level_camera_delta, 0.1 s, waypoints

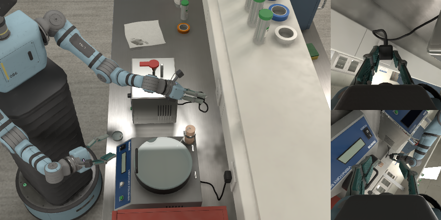R -203 1325 814, 75 22 62, -25 -78 58, 70. L 160 1289 1046, 85 50 16, -38 38 84, 35. Camera 1505, 1 80 60, 100 -2 0

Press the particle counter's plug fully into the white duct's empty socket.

R500499501500500499500 L518500514533520496466
